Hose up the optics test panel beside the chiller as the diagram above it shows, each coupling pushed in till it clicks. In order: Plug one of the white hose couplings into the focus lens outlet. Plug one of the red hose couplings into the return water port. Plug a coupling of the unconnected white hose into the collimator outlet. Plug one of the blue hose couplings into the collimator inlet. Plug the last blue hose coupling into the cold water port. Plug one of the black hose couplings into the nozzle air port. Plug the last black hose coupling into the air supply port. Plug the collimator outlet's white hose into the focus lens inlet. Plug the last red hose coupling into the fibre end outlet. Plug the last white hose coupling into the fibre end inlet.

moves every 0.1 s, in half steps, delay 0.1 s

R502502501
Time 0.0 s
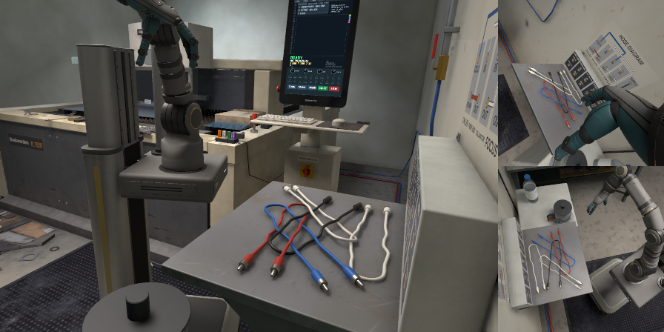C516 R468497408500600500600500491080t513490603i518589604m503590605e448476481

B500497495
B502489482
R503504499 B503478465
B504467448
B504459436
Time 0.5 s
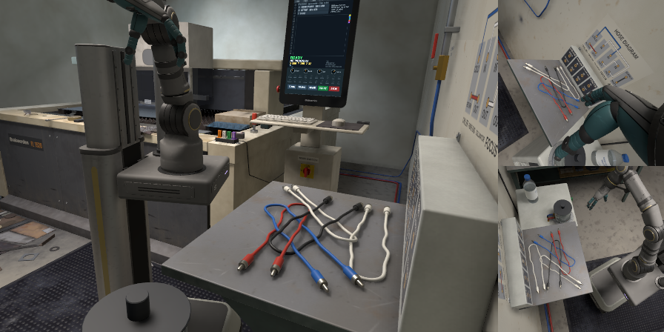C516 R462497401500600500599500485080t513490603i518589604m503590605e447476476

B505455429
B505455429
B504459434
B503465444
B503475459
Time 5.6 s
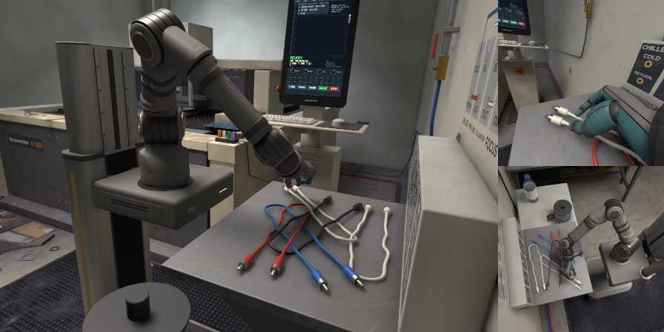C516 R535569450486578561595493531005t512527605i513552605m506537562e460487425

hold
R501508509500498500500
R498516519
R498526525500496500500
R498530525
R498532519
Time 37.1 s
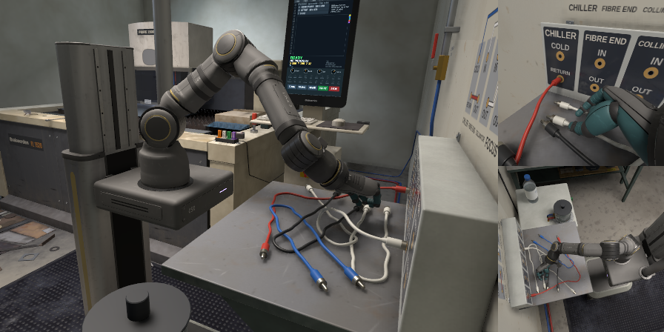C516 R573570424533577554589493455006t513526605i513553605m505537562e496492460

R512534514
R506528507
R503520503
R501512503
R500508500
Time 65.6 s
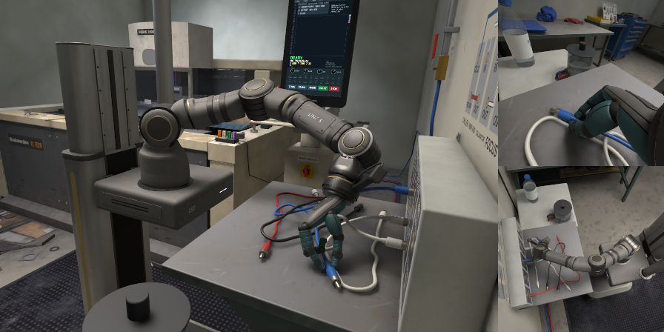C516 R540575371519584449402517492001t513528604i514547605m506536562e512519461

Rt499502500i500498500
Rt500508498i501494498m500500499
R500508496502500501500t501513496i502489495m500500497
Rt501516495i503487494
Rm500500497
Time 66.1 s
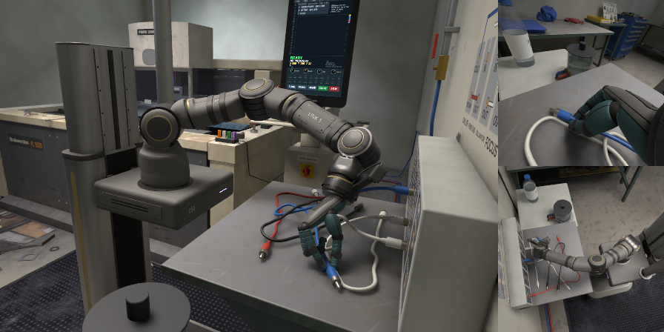C516 R540575371519584449402518492000t514528605i514544605m506536561e512519461

R497508497m500500497
Ri499487495
Rm500500497
hold
hold
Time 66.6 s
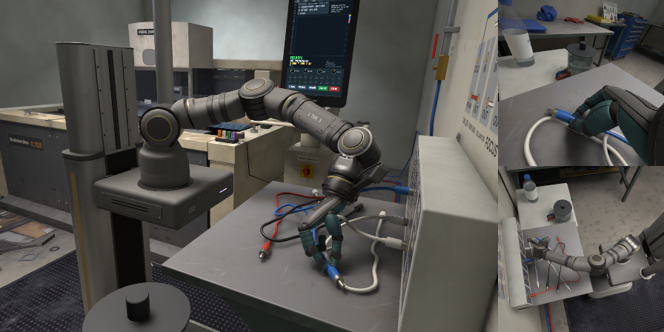C516 R539575370519584450402518492000t514529605i515544605m506537556e512519461

R500496500m500500498
R499484502
R498466506
R497454507m500501499
R496452509
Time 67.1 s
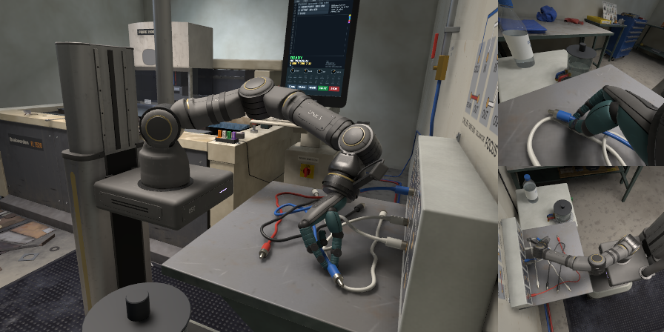C516 R539573371519584450402517492000t513529605i514544605m506537554e511518461

R499456508
R498470506
hold
hold
hold
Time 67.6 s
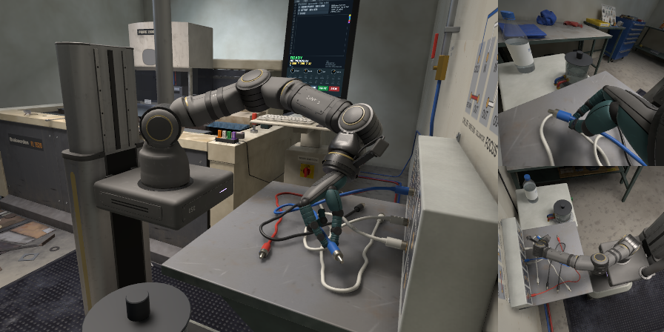C516 R539565372519585450402517492000t513529605i514544605m506538553e510513463

hold
R493482506
R487458514
R479428530500498500500
R473412547499494502500
R470402570499488502500e457434581
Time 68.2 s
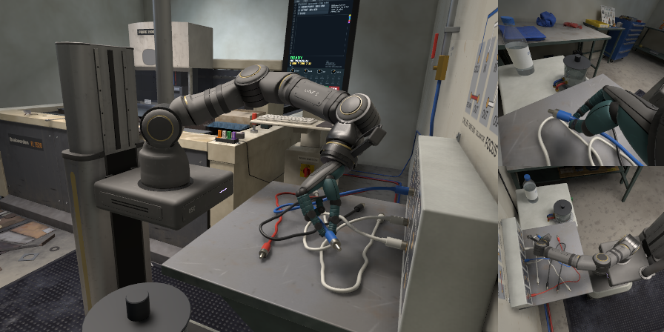C516 R537559374519584450402517492000t513529605i514544605m506538553e509510465

R469402589498480504500
R475408605498474506500
R481418616497468507500
R493432623495462507500
R508448629495456507500
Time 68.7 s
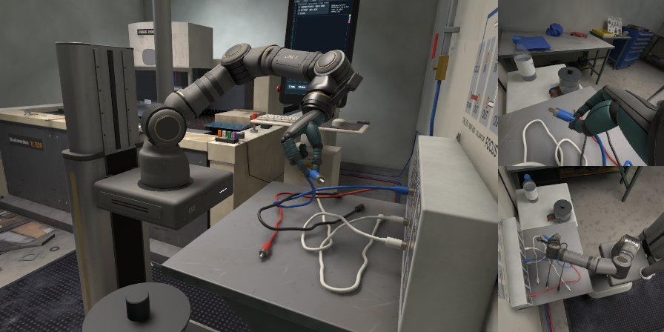C516 R532540392524584452404515478000t513529605i514544605m506538553e497497484

R528466629495452507500
R547486629492448508500
R569506619492448508500
R585524608491450507500
R599540594493452506500
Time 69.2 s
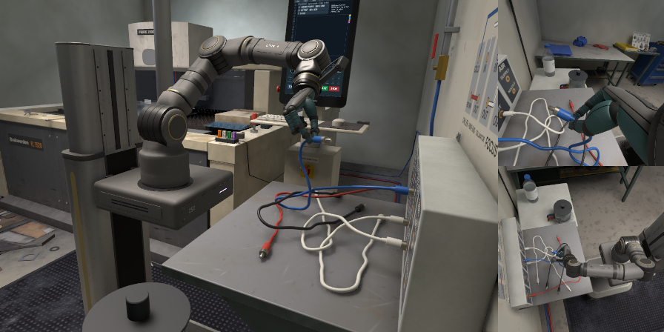C516 R538532419536583458416509447000t513528605i514543605m506538553e480492502

R609552581494456504500
R614560568495458502500
R618562555496462500500
R619564542496466500500
R617562530496472500500i502488495
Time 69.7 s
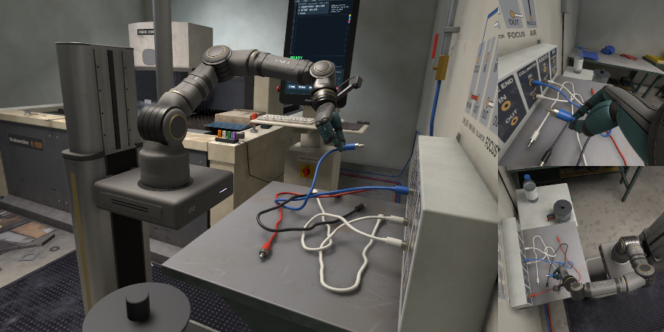C516 R560542436545582466436503423000t513529605i514543605m506538553e483499506

R607554519496478500500
R596544508498484499500
R577530498
R560520491501494498500t502515495
R537512490
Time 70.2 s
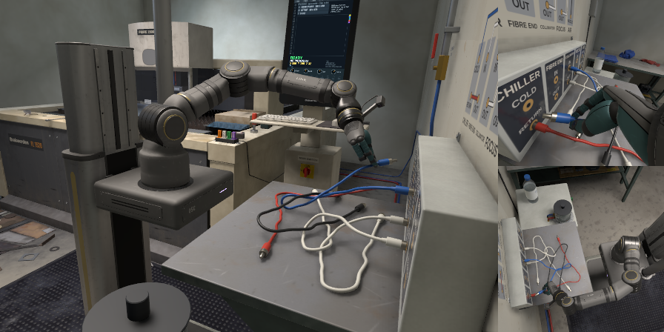C516 R582552441549582470448500414000t512529605i517543605m506538553e496509502

Rt502511497i499491497
Rt501508498i498495498
R501502498i499494498m500500501
Rt502510498i500493498
Ri501493498
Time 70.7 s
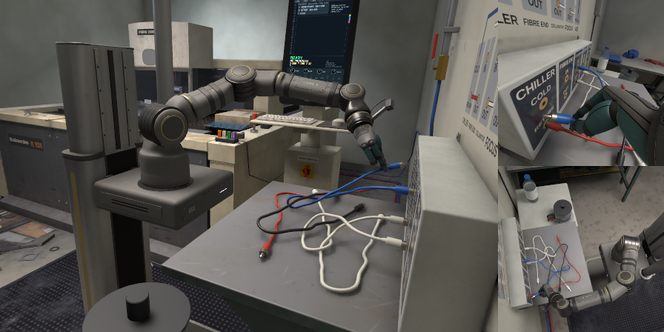C516 R586553440550582471450501414000t511528605i514543605m506538553e499511499

R499502491m500500501
R500502480
R499500471t503511497
R498500469
R498500473
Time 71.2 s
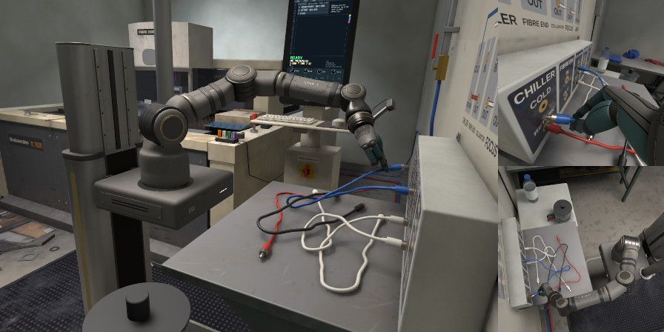C516 R586553437550582471450501414000t511529605i515543606m506538555e500511498

hold
hold
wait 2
R499500497
R499498497
R502498496
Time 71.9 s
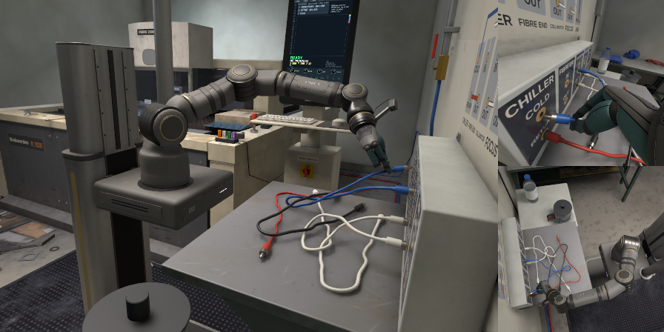C516 R586552434550582471450501414000t511529605i515543606m506538555e500511497

R504498495
R507500494
R509502493
R506500496
R504500500
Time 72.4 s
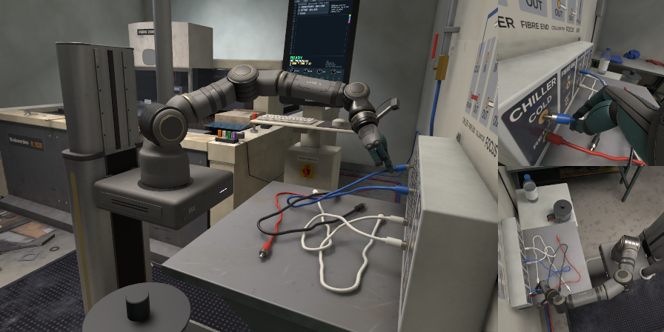C516 R588552434550582471449501414000t511529605i515543606m506538555e501511496

R502496505i501492497
R502496510t503513496i501490496
R503494512t503514496i501489496m500500499
R507492514t503516495i502488495
R509492515t503517495i502486495
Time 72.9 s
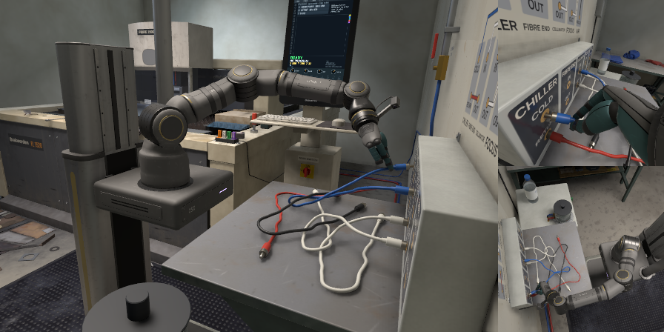C516 R588551435550582471449501414000t510529605i514543605m506538554e501511496

R510492513t504518494i502484493m500500499
Ri499484493
R507500505
hold
hold
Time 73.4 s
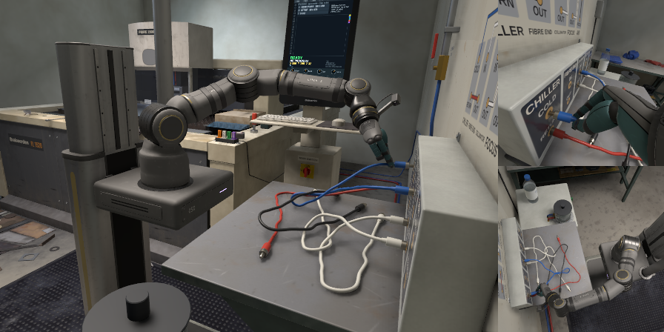C516 R589549437550582471449501414000t508532605i514545606m506538553e501511496

hold
R508502501t506520492i504479490
R514500502t506521492i504478490
R522500499
R527500494
